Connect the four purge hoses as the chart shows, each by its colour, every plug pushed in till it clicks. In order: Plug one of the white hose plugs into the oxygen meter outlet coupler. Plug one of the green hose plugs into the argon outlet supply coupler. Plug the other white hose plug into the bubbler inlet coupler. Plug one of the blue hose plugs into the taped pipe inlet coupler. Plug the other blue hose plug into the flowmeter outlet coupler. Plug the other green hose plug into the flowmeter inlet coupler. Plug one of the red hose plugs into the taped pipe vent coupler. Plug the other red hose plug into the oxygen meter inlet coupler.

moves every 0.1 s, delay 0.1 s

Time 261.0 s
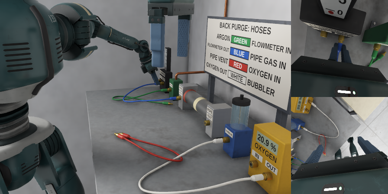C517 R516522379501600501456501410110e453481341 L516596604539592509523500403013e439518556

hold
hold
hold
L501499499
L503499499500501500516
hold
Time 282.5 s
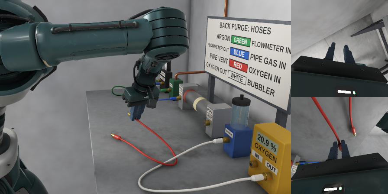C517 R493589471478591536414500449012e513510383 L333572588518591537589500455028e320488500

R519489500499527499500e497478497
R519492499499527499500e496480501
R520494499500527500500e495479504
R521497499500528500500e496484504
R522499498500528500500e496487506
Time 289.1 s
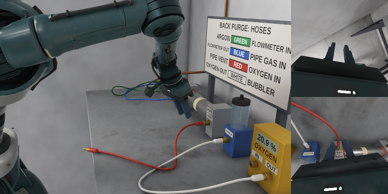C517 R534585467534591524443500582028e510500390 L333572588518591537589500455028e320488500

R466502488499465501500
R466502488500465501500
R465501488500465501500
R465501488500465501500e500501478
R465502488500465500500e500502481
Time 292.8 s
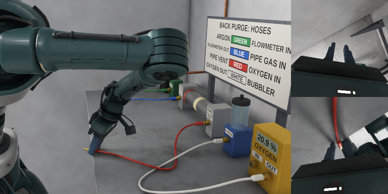C517 R461606443459591511473500404028e513519379 L333572588518591537589500455028e320488500

hold
hold
hold
hold
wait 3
R500495500e500493502
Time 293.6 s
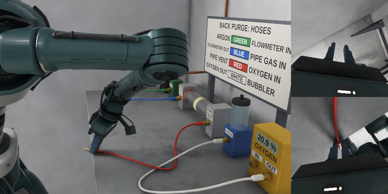C517 R461606443459591511473500404012e513519379 L333572588518591537589500455028e320488500

R500489500e500491500
R501481500500501500500e500487494
R504475499500503500500
R510474496500508500500
R517478493500515500500
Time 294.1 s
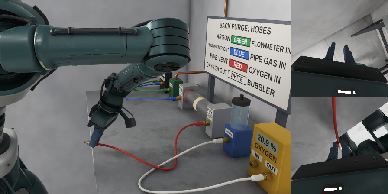C517 R461598443459591512472500404012e513514377 L333572588518591537589500455028e320488500

R525483490500522500500
R529487488500526500500
R531488486500527500500
R532488486500527500500e489487461
R533488486500528500500
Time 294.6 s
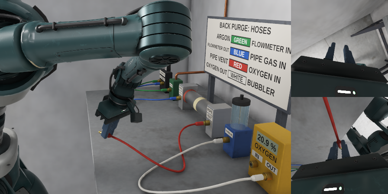C517 R474589438467590527436500423012e511507358 L333572588519591537589500455028e320488500

R533490486499527500500
R533493486499527500500
R534495485499528499500e486507470
R535498485500528499500
R535500484500528499500
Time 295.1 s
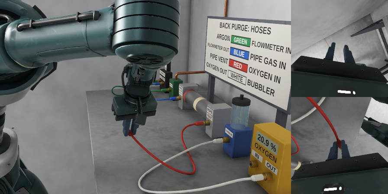C517 R493584430484591539407500464012e504505340 L333572588519591537589500455028e320488500

R535500483499528499500
R535500483499528500500
R536500483500528500500e490510485
R536500483500527500500
R535500482499527499500
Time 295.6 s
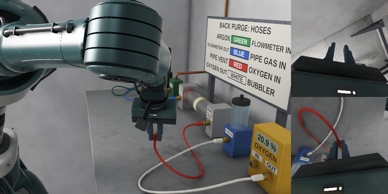C517 R512584422506591542401500515012e498509329 L332572588518591537589500455028e320488500

R535500482499528499500
R535500482500528500500
R535500481500528500500
R535500481499528499500
R534500481499528499500e504497506
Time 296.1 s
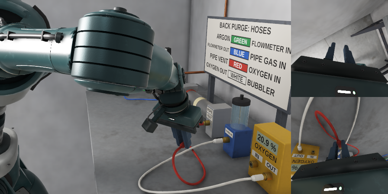C517 R531584412526591533422499562012e496511326 L333572588518591537589500455028e320488500

R533500482500527500500
R533501482500526500500
R530506486499523500500
R528511491499519499500
R524518497500513499500
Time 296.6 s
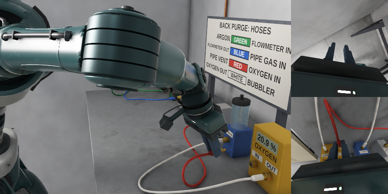C517 R549585403538591517460500592012e498510330 L333572588518591537589500455028e320488500

R521521501500508500500
R515518502500504500500
R510512502500502500500
R505506501
R502502501
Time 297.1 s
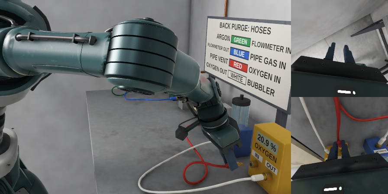C517 R558594403540591510474500597012e503514337 L333572588518591537589500455028e320488500

R501500500500500499500
R500500500
hold
hold
R503501500
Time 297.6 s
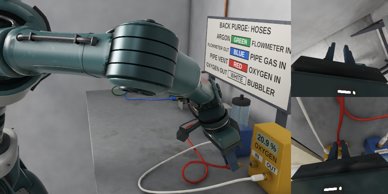C517 R559595403540591511475500597012e504514338 L333572588518591537589500455028e320488500

R506501501500501500500
R508501502
R509501502e504496508
R508500502e503497506
R508499502500500500500
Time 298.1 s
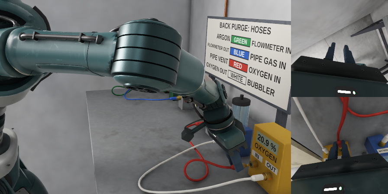C517 R563595404540591510475500597012e505514340 L333572588518591537589500455028e320488500

R507500501
R508500502
R509500502
R512500503
R513501503
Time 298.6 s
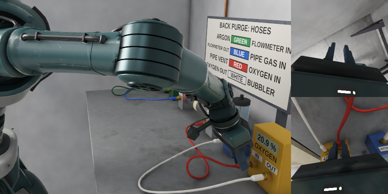C517 R566595405539591510476500597012e506514343 L332572588519591537589500455028e320488500

R515501503
R516501504
R514500503
hold
R515500503
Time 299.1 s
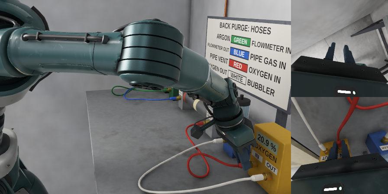C517 R567595405538592509476500597012e507515345 L332572587519591537589500455028e320488500

hold
R514500503
R510500503
R506500502
R502500501
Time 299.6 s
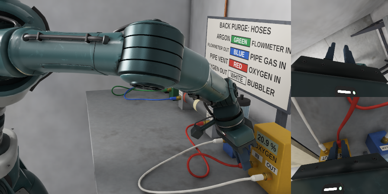C517 R567595405538592509476500597012e507515345 L332572587519591537589500455028e320488500

R499500500
R498500500
hold
hold
R500499501
R502499501500500500516
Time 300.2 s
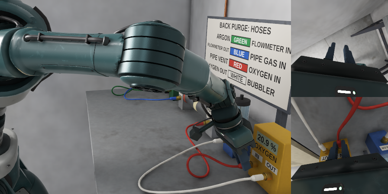C517 R567595405540591510476500597012e506515343 L333572588518591537589500455028e321488500

hold
hold
R500501500
R500500500
R499497499
